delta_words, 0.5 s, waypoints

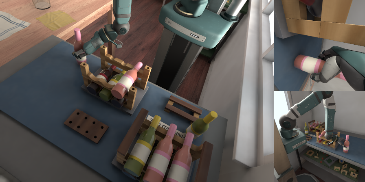R -210 529 599, -73 59 34, -42 0 -91, 45, tips 15 17 124, 24 78 125, 6 76 125. Base. Camera 1427, 11 81 58, 99 -13 0

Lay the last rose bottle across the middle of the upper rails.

R up 100 tipnear 21 cw 16 tipright 12 close 15t502529493i499485498m500486496 B500500500
